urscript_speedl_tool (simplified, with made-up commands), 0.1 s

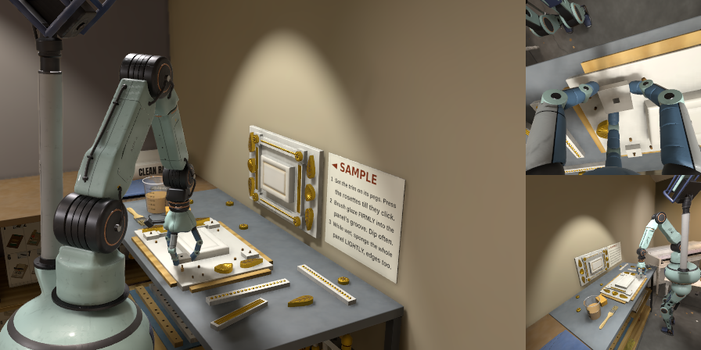R -237 687 1510, 0 100 -1, 27 1 96, 49, tips 0 -32 147, 28 16 147, -28 17 147. Base. Camera 755, 0 27 96, 100 -1 0

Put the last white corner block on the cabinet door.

speedl(in_tool([0.002, 0.000, 0.040, 0.00, 0.00, 0.00]), a=5)
rq_move(194)
set_thumb([0.000, 0.000, 0.000])
set_index([0.000, 0.000, 0.000])
set_middle([0.000, 0.000, 0.000])
set_base([0.000, 0.000, 0.00])
